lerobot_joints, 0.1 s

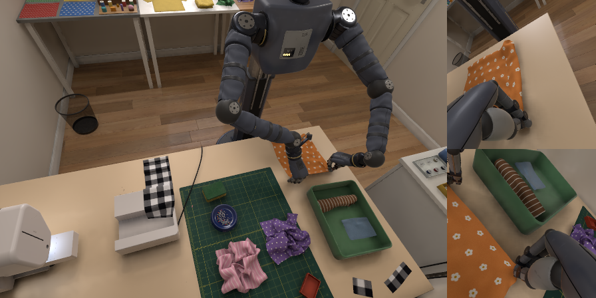R joints 63 26 -105 92 28 -52 77, 506 -41 777, -8 0 -100, 95 29 -8, 0, tips 15 46 124, 21 53 126, 4 49 125, -12 47 122, -28 49 110. L joints 62 22 -90 52 99 -87 -135, 512 186 779, 10 4 -99, 94 32 10, 0, tips 11 -49 123, 21 -43 123, 3 -57 128, -13 -47 121, -28 -49 110. Torso joints 759. Base. Camera 874 -573 1677, -54 23 -81, 28 96 8
{"right_j1.pos": 62.7, "right_j2.pos": 25.8, "right_j3.pos": -104.9, "right_j4.pos": 91.8, "right_j5.pos": 27.7, "right_j6.pos": -52.0, "right_j7.pos": 77.2, "right_grip.pos": 0, "right_thumb_x.pos": 14.7, "right_thumb_y.pos": 45.8, "right_thumb_z.pos": 124.1, "right_index_x.pos": 21.3, "right_index_y.pos": 53.1, "right_index_z.pos": 126.4, "right_middle_x.pos": 4.4, "right_middle_y.pos": 49.5, "right_middle_z.pos": 125.1, "right_ring_x.pos": -12.4, "right_ring_y.pos": 47.3, "right_ring_z.pos": 122.0, "right_little_x.pos": -28.0, "right_little_y.pos": 48.9, "right_little_z.pos": 109.7, "left_j1.pos": 62.3, "left_j2.pos": 22.4, "left_j3.pos": -89.7, "left_j4.pos": 51.7, "left_j5.pos": 98.9, "left_j6.pos": -87.4, "left_j7.pos": -134.6, "left_grip.pos": 0, "left_thumb_x.pos": 10.9, "left_thumb_y.pos": -49.0, "left_thumb_z.pos": 122.7, "left_index_x.pos": 20.5, "left_index_y.pos": -42.6, "left_index_z.pos": 122.8, "left_middle_x.pos": 3.1, "left_middle_y.pos": -57.5, "left_middle_z.pos": 128.4, "left_ring_x.pos": -12.6, "left_ring_y.pos": -47.3, "left_ring_z.pos": 121.2, "left_little_x.pos": -27.9, "left_little_y.pos": -48.7, "left_little_z.pos": 109.5, "t1.pos": 758.9, "forward.pos": 0.0, "left.pos": 0.0, "turn_left.pos": 0.0}

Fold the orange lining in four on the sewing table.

{"right_j1.pos": 62.0, "right_j2.pos": 25.3, "right_j3.pos": -104.6, "right_j4.pos": 90.5, "right_j5.pos": 26.6, "right_j6.pos": -51.9, "right_j7.pos": 77.9, "right_grip.pos": 0, "right_thumb_x.pos": 18.0, "right_thumb_y.pos": 72.8, "right_thumb_z.pos": 110.0, "right_index_x.pos": 19.3, "right_index_y.pos": 34.2, "right_index_z.pos": 118.2, "right_middle_x.pos": 4.8, "right_middle_y.pos": 42.1, "right_middle_z.pos": 121.3, "right_ring_x.pos": -12.4, "right_ring_y.pos": 47.2, "right_ring_z.pos": 122.0, "right_little_x.pos": -27.9, "right_little_y.pos": 48.8, "right_little_z.pos": 109.7, "left_j1.pos": 62.1, "left_j2.pos": 21.3, "left_j3.pos": -89.6, "left_j4.pos": 49.2, "left_j5.pos": 98.6, "left_j6.pos": -87.4, "left_j7.pos": -135.9, "left_grip.pos": 0, "left_thumb_x.pos": 17.9, "left_thumb_y.pos": -72.5, "left_thumb_z.pos": 111.0, "left_index_x.pos": 18.6, "left_index_y.pos": -32.5, "left_index_z.pos": 117.0, "left_middle_x.pos": 4.8, "left_middle_y.pos": -41.8, "left_middle_z.pos": 120.9, "left_ring_x.pos": -12.5, "left_ring_y.pos": -48.0, "left_ring_z.pos": 121.1, "left_little_x.pos": -27.8, "left_little_y.pos": -48.7, "left_little_z.pos": 109.5, "t1.pos": 758.9, "forward.pos": -0.1, "left.pos": 0.0, "turn_left.pos": 0.0}
